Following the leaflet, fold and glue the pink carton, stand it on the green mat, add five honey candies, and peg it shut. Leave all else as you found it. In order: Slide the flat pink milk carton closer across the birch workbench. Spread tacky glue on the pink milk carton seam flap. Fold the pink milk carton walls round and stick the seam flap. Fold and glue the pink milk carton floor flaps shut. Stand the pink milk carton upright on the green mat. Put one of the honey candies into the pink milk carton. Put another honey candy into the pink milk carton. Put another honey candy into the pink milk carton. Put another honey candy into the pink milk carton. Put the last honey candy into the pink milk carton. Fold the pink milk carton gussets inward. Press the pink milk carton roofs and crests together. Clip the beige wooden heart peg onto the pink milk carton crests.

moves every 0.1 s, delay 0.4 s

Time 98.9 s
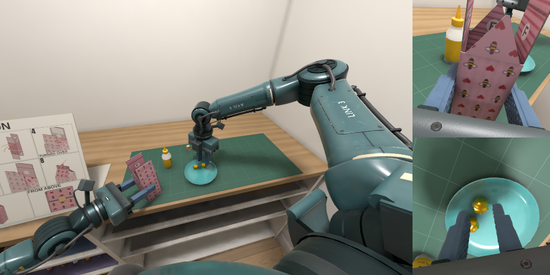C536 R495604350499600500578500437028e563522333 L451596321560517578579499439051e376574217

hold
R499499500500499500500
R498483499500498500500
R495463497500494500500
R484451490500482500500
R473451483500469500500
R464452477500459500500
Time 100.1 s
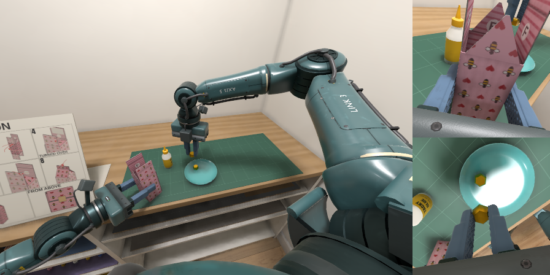C536 R483583342499600500598501480018e558516332 L451596321560517578579499439051e376574217

R457490471499463500500
R460499473499467500500
R471513481500476501500
R482526489500486501500
R493537495500494501500
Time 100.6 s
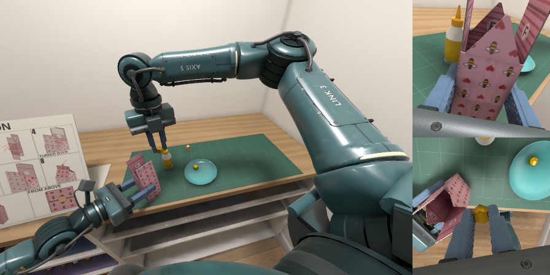C536 R459567326500600500580500561018e534510329 L451597321560517578579499439051e376574217

R497540499
R500527500
hold
hold
hold
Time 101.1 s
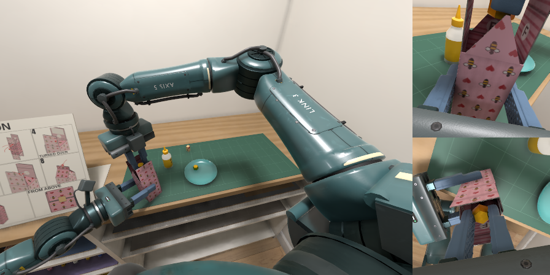C536 R450578320499600500562501578018e524515329 L451597321560517578579499439051e376574217

R500500500500500500508
hold
hold
hold
R500496500
R501477501
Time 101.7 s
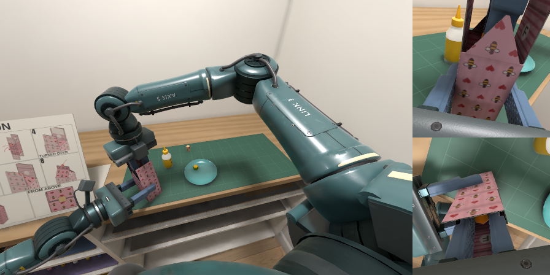C536 R450583320499600500562501578019e524518330 L451597321560517578579499439051e376574217

R503459503500501500503
R514460511500504500500
R527474520500507500500e528486501
R540492530500511499500
R547505535500513499500
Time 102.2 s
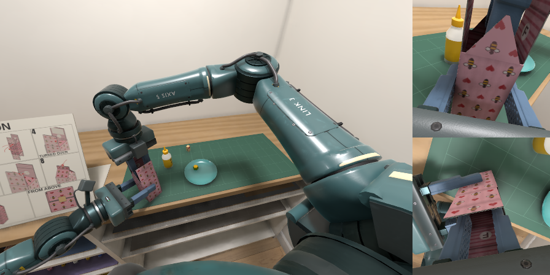C536 R450579320499600500562501578026e525517330 L451597321560517578579499439051e376574217

R546519534499514500500
R541529530500514500500
R535539526500514499500
R530545522500514499500
R528550520500514500500
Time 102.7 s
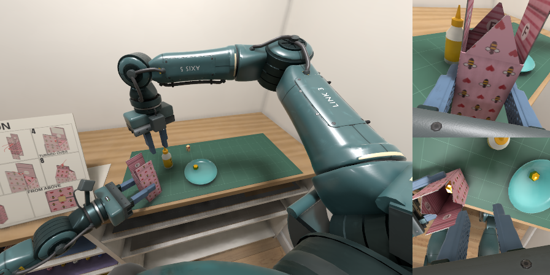C536 R465568331499600500573500568029e541512331 L451596321560517578579499439051e376574217

R526547519500512500500e519517502
R517530512500508500500e510510501
hold
R500501500
hold
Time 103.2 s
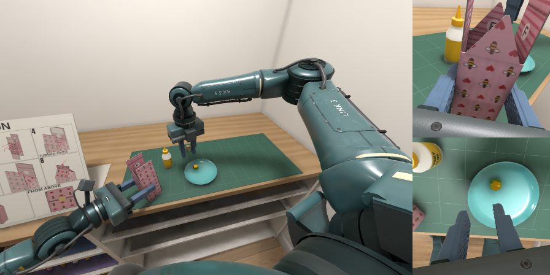C536 R485591345499600500589501546029e559524334 L451596321560517578579499439051e376574217

R499502500
R499512500
R499523500
R500530500
R499528500500500500487
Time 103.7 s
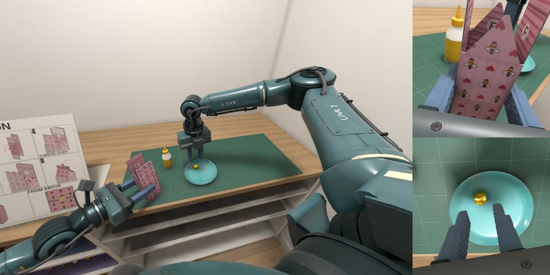C536 R487596348499600500591501541029e560525334 L451596321560517578579499439051e376574217

R500518500
hold
hold
hold
hold
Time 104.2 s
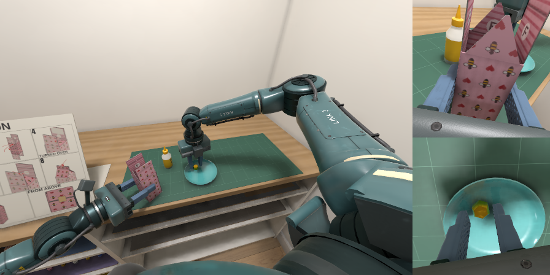C536 R487607347499600500591501541028e558530336 L451596321560517578579499439051e376574217

R499497500
R498479499500499500500
R494458496500498500500
R484447489500493500500
R472446480500488500500e480473496
R465446475500485500500
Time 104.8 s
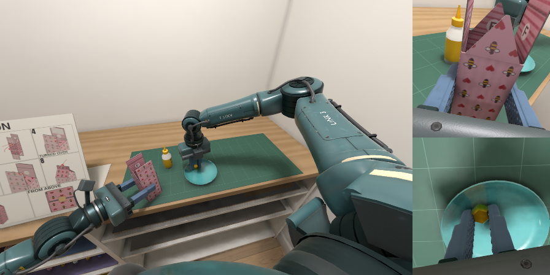C536 R487608348499600500591501541018e558530336 L451596321560517578579499439051e376574217

R462447473500485500500
R460454471500485500500
R458463469500485500500
R456477467500485500500
R457490468500487500500
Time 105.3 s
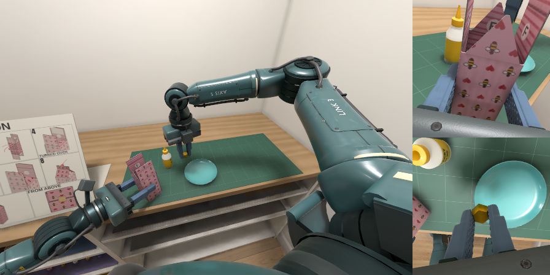C536 R477583340499600500584501555018e552519334 L451596321560517578579499439051e376574217

R467508476500490500500
R479524485500494500500
R490538493e489514502
R497542498e495515504
R500529500
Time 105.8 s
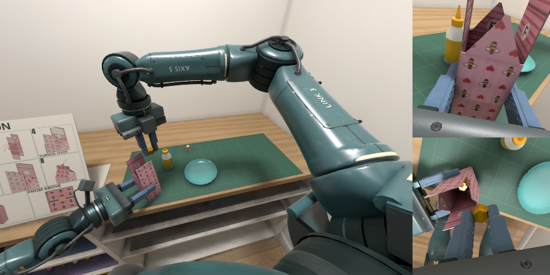C536 R455567324499600500567500575018e531511329 L451596321560517578579499439051e376574217

hold
R500500500500499501500
hold
hold
R500500500500500500507
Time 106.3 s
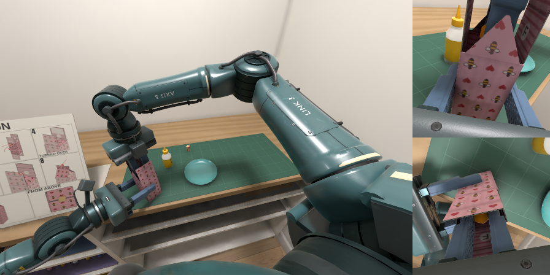C536 R450582320500600500563500578018e524517330 L451596321560517578579499439051e376574217

hold
hold
hold
R500497501
R500482501
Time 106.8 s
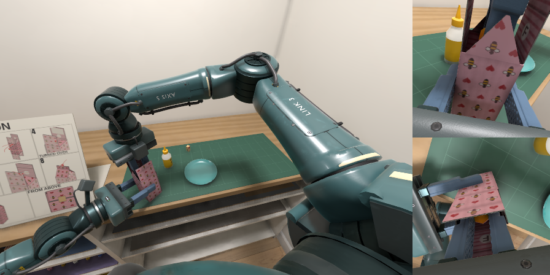C536 R450583320499600500562501578021e524518330 L451596321560517578579499439051e376574217

R500468500500500500514
R500474500
hold
R500500500
R500501500500500499526
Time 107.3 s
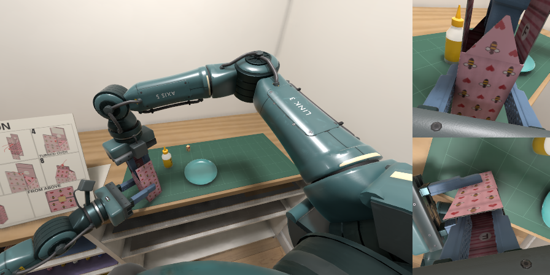C536 R450580320499600500562500578025e524516329 L451596321560517578579499439051e376574217

hold
hold
R500500500
R500502500
R500513500
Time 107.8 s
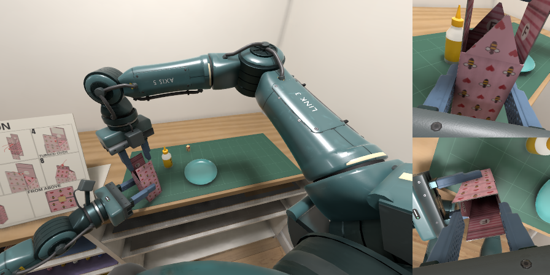C536 R450573320499600500562500578053e524514328 L451596321560517578579499439051e376574217

R500524500500500500490
R499520499
R498508499500500501464
R498501498
hold
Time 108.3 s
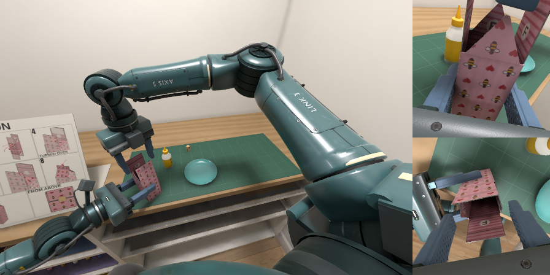C536 R450575320499600500562500579065e524514329 L451596321560517578579499439051e376574217

R499500499
R499500499500500500492
R499502499
R500505501500501500491
R502506502
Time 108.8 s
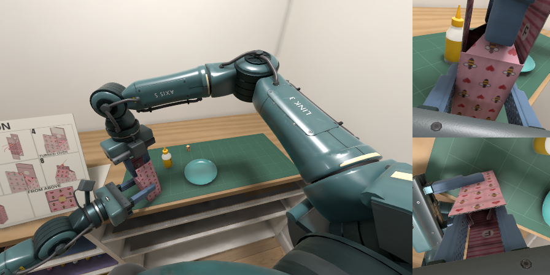C536 R449580319499600500562501579030e524517329 L451596321560517578579499439051e376574217

R503505503
hold
R502502502
hold
hold
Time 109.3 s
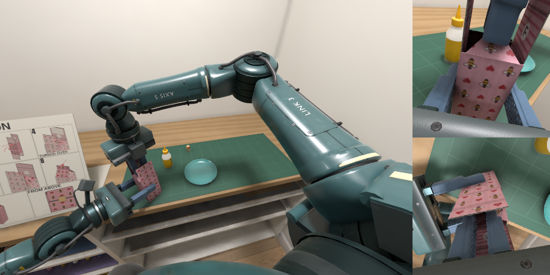C536 R449582319498600500563501578013e524517330 L451596321560517578579499439051e376574217

hold
R500479501
R501458503500502500517 L500500500500500500513
R505451512500509500500
R510458522499517499500 L500497500
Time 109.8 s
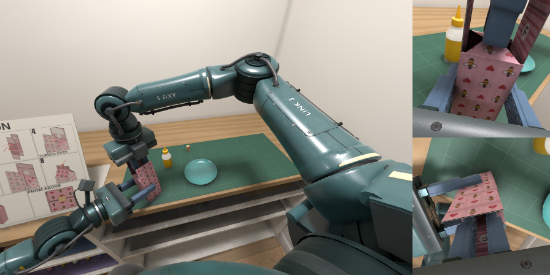C536 R450582320499600500563501578013e524518330 L451596321560517578579499439051e376574217

R516467535499526500500 L498486498501500499500
R520476543500533500500e518488499 L495473494503500498500
R524489548500537500500 L494466493504500497500
R524501549500537499500 L495465493504500497500
R523516549500537499500 L495466493504500497500
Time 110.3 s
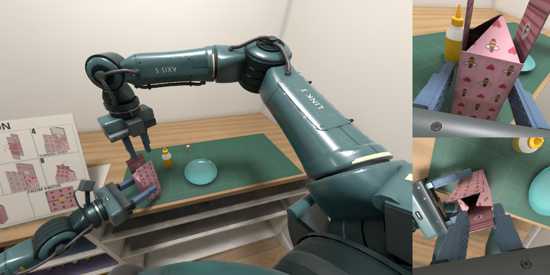C536 R452565324499600500572501570030e528511328 L451596321560517578579499439064e376574217

R522526546500535499500 L495468493504500497497
R520535542501532500500 L497479496
R518540538501529500500 L499492499501500499497
R516545535500527500500 L500500500500500499497
R515548532500525500500 L500500500500500500497
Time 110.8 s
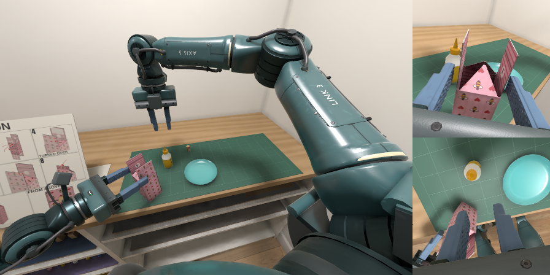C536 R463561349499600500599501513030e536510329 L448580317561510579579499439064e373567213

R515550531500523500500 L501500500500500500497
R514546528501521500500 L501500500500500500497
R509529518501514500500 L500501500500500500497
R503511507 L500500500500500500497
L500500499500500500497
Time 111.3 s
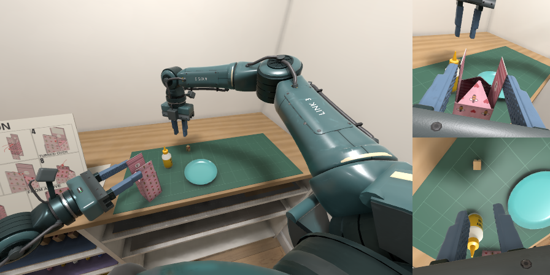C536 R473585370499600500590501457030e539523335 L447575316561507579579499439055e372565211

L500500500500500500497
L500500500500500500497
L500500500500500500497
L500500500500500500497
L500500500500500500497
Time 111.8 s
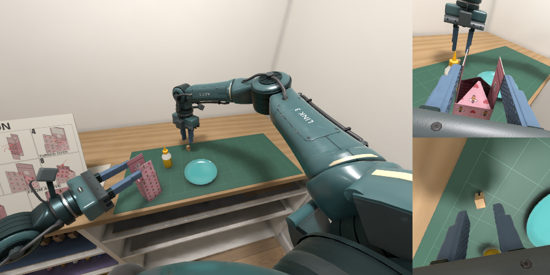C536 R476595377499600500582501443030e538528336 L447575316561507579579499439049e372565211

L500500500500500500497
L500500500500500500497
L500500500500500500497
L500500500500500500497
L500500500500500500497
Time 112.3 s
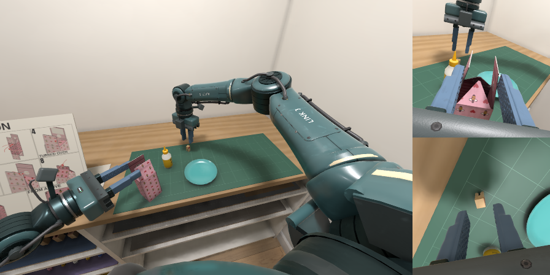C536 R476595376499600500582501443030e538527335 L447575316561507579579499439042e372565211

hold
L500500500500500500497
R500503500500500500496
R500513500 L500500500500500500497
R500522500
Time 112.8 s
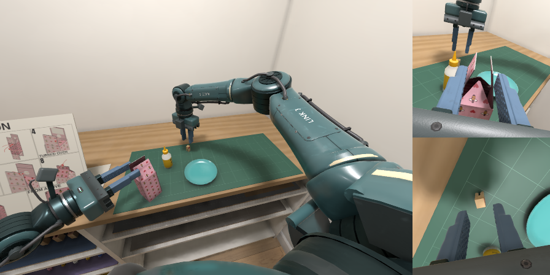C536 R476595376499600500582501443030e538527335 L447575316561507579579499439034e372565211

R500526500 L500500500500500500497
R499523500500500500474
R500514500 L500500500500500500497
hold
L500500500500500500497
